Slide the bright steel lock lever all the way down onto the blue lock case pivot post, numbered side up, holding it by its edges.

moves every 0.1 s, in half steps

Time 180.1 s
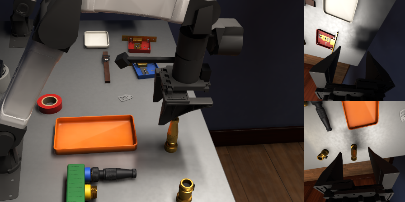C538 R514630410498600501480499598075 L485631554499600498481501598075

R500500500500500500480
R494498509501498499500
R489492523501496496460
R475490548501490496500
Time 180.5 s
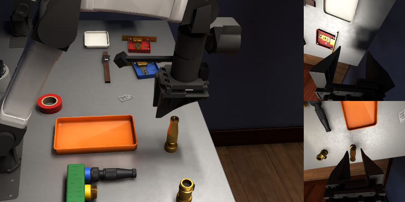C538 R513630412498600501479499598035 L485631554499600498481501598075

R461490580503482494500
R450494599506476494500
R447498605506474494500
R444512605503474497500
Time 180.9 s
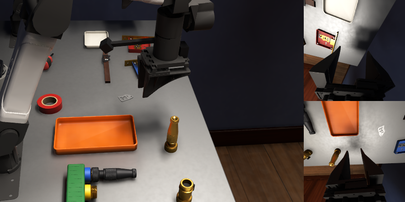C538 R504630432500600503462497593035 L485631554499600498481501598075

R446532604500474500500
R449544598497474500500
R456556591496474499500
R465568567496480499500
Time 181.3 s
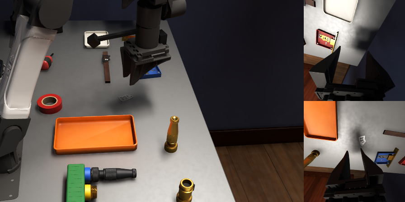C538 R496636449501600503448498585035 L485631554499600498481501598075

R474576544496486499500
R480570523
R492552509
R496532501
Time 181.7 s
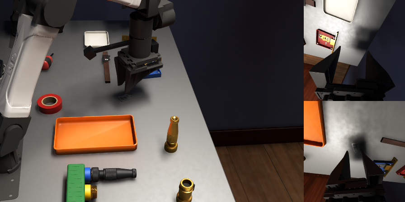C538 R493647455501600503443498582035 L485631554499600498481501598075

R499520499
hold
hold
R500520500
R501530504496500499500
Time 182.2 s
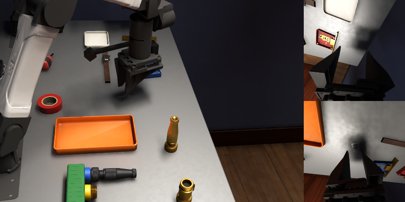C538 R493648456502600503443498582035 L485631554499600498481501598075

R501540507
R501542507497498497500
R501536504
R499528501
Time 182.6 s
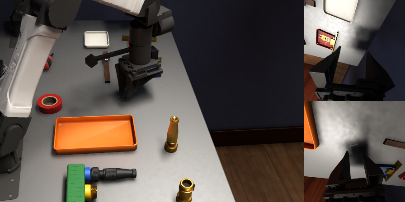C538 R493654457503600503442499582035 L485631554499600498481501598075

hold
hold
hold
R496516496494500503500
